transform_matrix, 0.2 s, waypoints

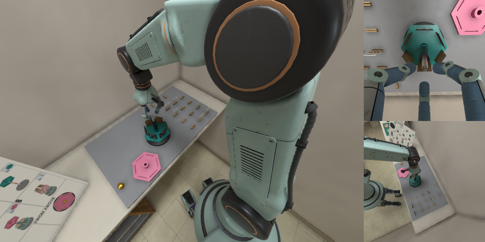R 430 133 1065, 0 1 -100, 17 99 1, 32, tips 0 -24 147, 21 12 147, -21 12 146. Base. Camera 39 176 1498, 52 -27 -81, -46 -89 0
matrix: -0.986 0.169 -0.002 0.430 0.169 0.986 0.014 0.133 0.004 0.013 -1.000 1.065; gripper: 0.032; thumb: 0.000 -0.024 0.147; index: 0.021 0.012 0.147; middle: -0.021 0.012 0.146
base: 0.000 0.000 0.000

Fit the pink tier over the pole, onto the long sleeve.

matrix: -0.986 0.165 -0.003 0.430 0.165 0.986 0.014 0.132 0.005 0.013 -1.000 1.065; gripper: 0.031; thumb: 0.000 -0.021 0.147; index: 0.019 0.011 0.147; middle: -0.019 0.011 0.146
